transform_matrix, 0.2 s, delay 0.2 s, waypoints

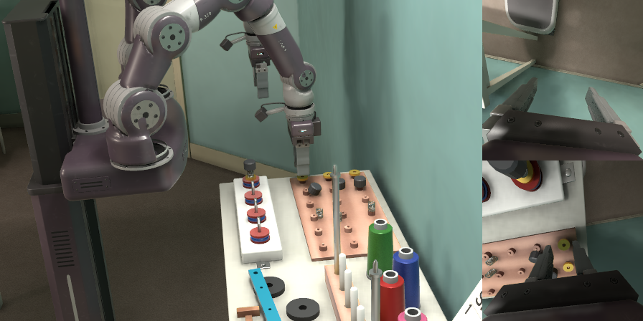R 412 -28 35, 0 0 -100, 2 100 0, 39. L 357 315 121, 0 0 -100, 0 100 0, 94. Base. Camera 198 -1622 776, 4 91 -41, 99 -8 -7
right matrix: -1.000 0.017 -0.003 0.412 0.017 1.000 -0.003 -0.028 0.003 -0.003 -1.000 0.035; gripper: 0.039
left matrix: -1.000 0.000 -0.001 0.357 0.000 1.000 0.000 0.315 0.001 0.000 -1.000 0.121; gripper: 0.094
base: 0.000 0.000 0.000

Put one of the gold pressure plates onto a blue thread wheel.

right matrix: -1.000 0.017 -0.003 0.414 0.017 1.000 0.001 -0.025 0.003 0.001 -1.000 0.014
left matrix: -1.000 0.000 0.000 0.357 0.000 1.000 0.001 0.314 0.000 0.001 -1.000 0.121
base: 0.000 0.000 0.001
